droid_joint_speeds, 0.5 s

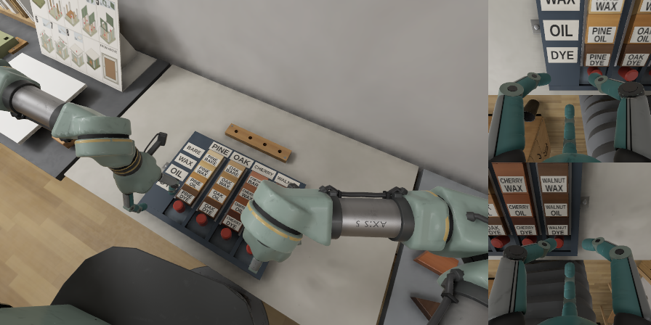R joints 91 34 -93 142 -127 107 23, 313 -122 105, 2 0 -100, -64 -77 -1, 46, tips 0 -32 146, 27 15 146, -26 16 146. L joints 100 43 -108 138 -121 93 -3, 341 175 88, 0 0 -100, 35 -94 0, 67, tips 0 41 146, 36 -21 147, -36 -21 147. Torso joints 385. Base. Camera 212 -117 655, 43 17 -88, 34 -94 -2

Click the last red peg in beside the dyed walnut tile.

[0.10, 0.49, -0.08, -0.05, 0.08, -0.04, -0.52, 0.67, 0.000, 0.000, 0.000, 0.000, 0.000, 0.000, 0.000, 0.000, 0.000, 0.00, 0.01, 0.00, 0.00, 0.00, 0.00, -0.01, 0.53, 0.000, 0.000, 0.000, 0.000, 0.000, 0.000, 0.000, 0.000, 0.000, 0.000, 0.000, 0.000, 0.000]
